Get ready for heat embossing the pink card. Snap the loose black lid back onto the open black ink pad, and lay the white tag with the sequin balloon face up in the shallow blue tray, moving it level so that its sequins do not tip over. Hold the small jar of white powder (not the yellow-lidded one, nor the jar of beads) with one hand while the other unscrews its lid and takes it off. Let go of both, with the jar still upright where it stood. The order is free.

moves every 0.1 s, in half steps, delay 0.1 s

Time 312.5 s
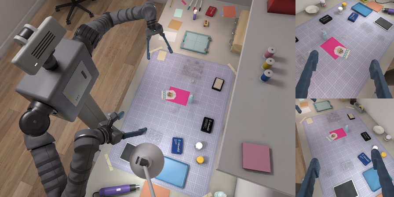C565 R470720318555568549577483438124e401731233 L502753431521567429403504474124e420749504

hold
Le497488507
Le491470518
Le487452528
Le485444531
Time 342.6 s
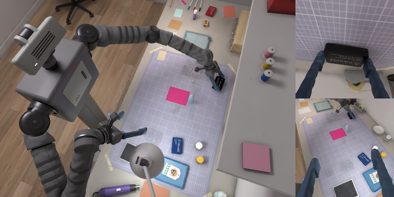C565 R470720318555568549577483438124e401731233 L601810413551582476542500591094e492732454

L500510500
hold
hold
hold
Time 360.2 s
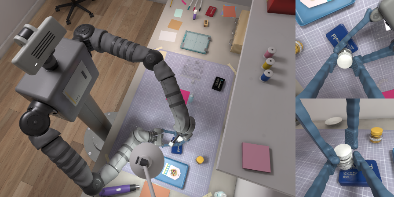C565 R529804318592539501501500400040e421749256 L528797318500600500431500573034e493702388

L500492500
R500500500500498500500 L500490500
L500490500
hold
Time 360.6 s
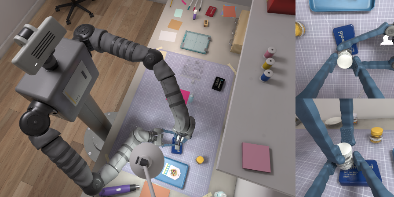C565 R529804319592539501501500400040e421749256 L528796318500600500414500551034e493701388

R501500498500498500500
hold
hold
hold
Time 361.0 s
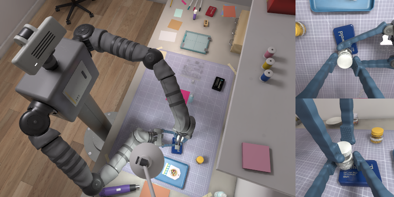C565 R529804318592539502502500400040e421749255 L528795318500600500414500551034e493700388

L500486500
L499476504500502500500
L499470527500512500500
L497480554500526500500
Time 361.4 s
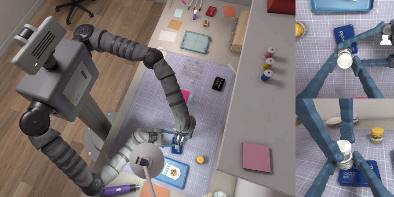C565 R529804318592539502503500400040e421749255 L528793318500600500414500551034e493699389

R513500497 L500492582500538500500
R528500491 L497504596499544502500
R556500481500502500500e530482517 L497512603502546501500
R579500472500504500500 L496520600502546501500
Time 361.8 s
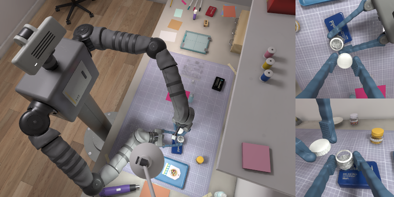C565 R531804318592539502503500400040e422748256 L528791330501600499425501566034e498695402

R597498465500506500500 L497544577502536501500
R601500464500506500500 L498570550502522501500e508536535
R589506469500506500500 L500588523502510501500e503550503
R570516477 L501590508500504500500e499552489
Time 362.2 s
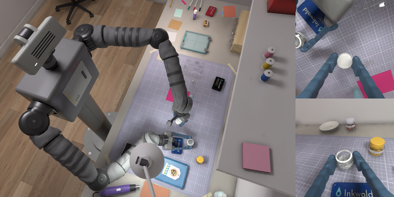C565 R546804312592539500500500400040e429745261 L527797344500600500442500581035e500697415

R544528487 L499576502
R526536493 L500558500
R511534499 L500536500
R503526500 L500524500
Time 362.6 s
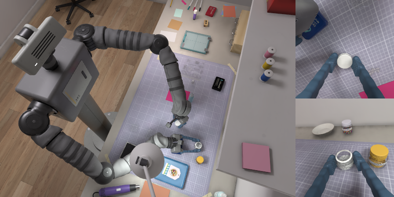C565 R556808309592539498498500400040e434746267 L527811345500600500443500582034e500706413

R500514500
L498506499
hold
hold
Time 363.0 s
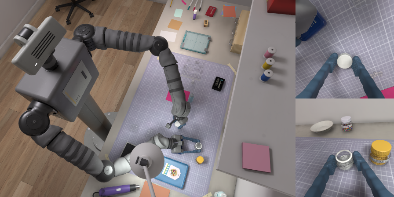C565 R556811309592539498498500400040e434747269 L527814345500600500443500582034e500708413

hold
R500502500500500500520 L500502500500500500515
hold
hold
hold
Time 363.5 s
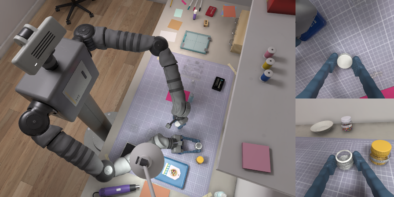C565 R556811309592539498498500400041e434747269 L527814345500600500443500582036e500708413

hold
hold
R499500502 L500498500
R490496502 L500488500
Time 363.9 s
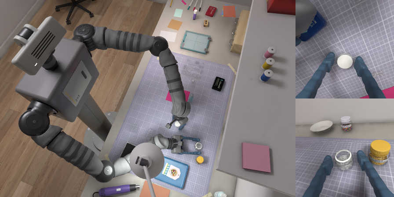C565 R556811309592539498498500400060e434747269 L527814345500600500443500582050e500708413

R477490502 L500470500
R459480500 L500442503498500499500
R444470499 L498418506498500496540
R432452502 L495404519493500489540
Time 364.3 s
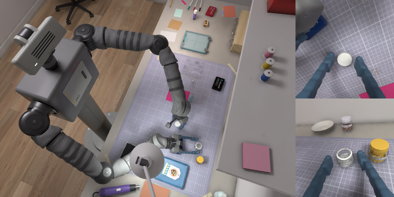C565 R553810309592539498498500400060e432747266 L527810345500600499443500582050e500705414

R423438502500500503500 L491402534488500480540
R412432501501500511500e467454430 L487414551481500472540
R401436502501500521500 L483426559476500466540
R399450501499500527500 L481438562475500464532
